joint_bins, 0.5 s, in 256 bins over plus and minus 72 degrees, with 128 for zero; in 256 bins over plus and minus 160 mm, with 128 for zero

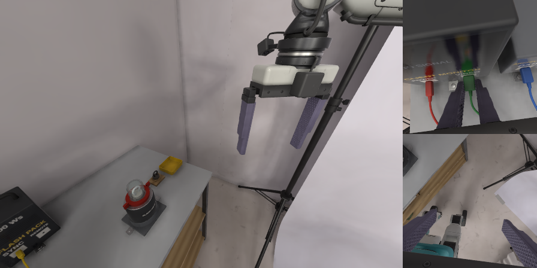R joints 144 43 -113 101 -50 99 -127, 387 -211 1210, 0 0 -100, 0 -100 0, 128. L joints 105 130 -116 41 -68 52 -42, -76 872 850, 25 36 -90, 82 -58 -1, 21. Torso joints 398. Base. Camera 159 -14 1391, 85 -13 -51, -16 -99 0

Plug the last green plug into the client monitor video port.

128 128 128 128 128 128 128 255 124 130 130 132 128 128 130 79 128 128 128 128
